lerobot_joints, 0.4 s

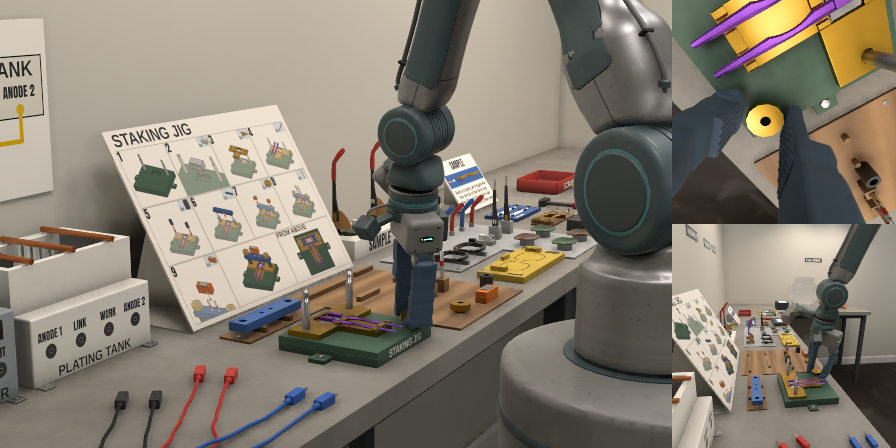R joints 0 25 133 -21 13 129, 458 -20 33, 16 -8 -98, 93 -33 18, 34. Torso joints 139. Base. Camera -689 866 454, 81 -55 -21, -56 -83 -1
{"j1.pos": 0.0, "j2.pos": 25.4, "j3.pos": 132.8, "j4.pos": -20.7, "j5.pos": 13.1, "j6.pos": 129.3, "grip.pos": 38, "t1.pos": 139.4, "forward.pos": 0.0, "left.pos": 0.0, "turn_left.pos": 0.0}

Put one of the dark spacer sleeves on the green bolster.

{"j1.pos": 0.2, "j2.pos": 22.2, "j3.pos": 132.4, "j4.pos": -16.5, "j5.pos": 16.6, "j6.pos": 125.2, "grip.pos": 30, "t1.pos": 139.4, "forward.pos": 0.2, "left.pos": 0.0, "turn_left.pos": 0.0}
